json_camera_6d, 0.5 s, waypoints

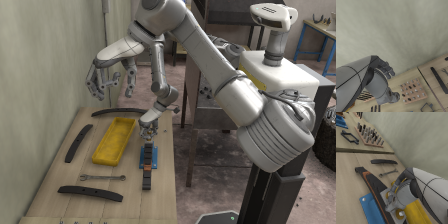R -92 122 1317, -5 85 53, -86 24 -46, 3, tips 17 37 122, 19 65 123, 7 48 68, -11 46 61. L -132 -49 678, -5 85 52, 98 -6 19, 49, tips 13 -18 134, 25 -83 135, 6 -83 135, -11 -44 71. Base. Camera 939, 5 -85 -52
{"right": {"position": [-0.092, 0.122, 1.317], "rotation": [0.515, 0.473, -0.715, -0.856, 0.238, -0.459], "gripper": 0.003, "thumb": [0.017, 0.037, 0.122], "index": [0.019, 0.065, 0.123], "middle": [0.007, 0.048, 0.068], "ring": [-0.011, 0.046, 0.061]}, "left": {"position": [-0.132, -0.049, 0.678], "rotation": [-0.193, -0.516, 0.835, 0.980, -0.061, 0.189], "gripper": 0.049, "thumb": [0.013, -0.018, 0.134], "index": [0.025, -0.083, 0.135], "middle": [0.006, -0.083, 0.135], "ring": [-0.011, -0.044, 0.071]}, "base": [0.000, 0.000, 0.000]}

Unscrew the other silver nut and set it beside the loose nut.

{"right": {"position": [-0.093, 0.123, 1.316], "rotation": [0.980, 0.145, -0.139, -0.194, 0.500, -0.844], "gripper": 0.000, "thumb": [0.018, 0.038, 0.122], "index": [0.019, 0.065, 0.124], "middle": [0.007, 0.048, 0.068], "ring": [-0.011, 0.045, 0.061]}, "left": {"position": [-0.132, -0.048, 0.677], "rotation": [-0.194, -0.515, 0.835, 0.980, -0.061, 0.190], "gripper": 0.049, "thumb": [0.013, -0.018, 0.134], "index": [0.026, -0.083, 0.136], "middle": [0.006, -0.084, 0.135], "ring": [-0.011, -0.044, 0.072]}, "base": [0.000, 0.000, 0.000]}
